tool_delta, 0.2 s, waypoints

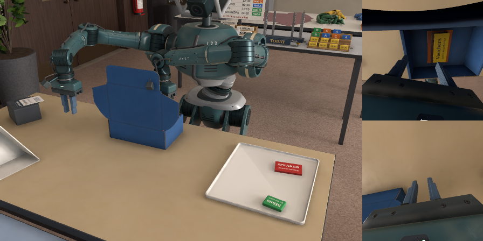R -435 576 1250, -1 100 0, -92 -1 40, 26. L -80 585 1254, -3 100 0, -77 -2 64, 71. Base. Camera 709, 0 45 89, 100 1 0

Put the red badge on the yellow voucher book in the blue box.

R500500500 L482440502501499516500 B500500500
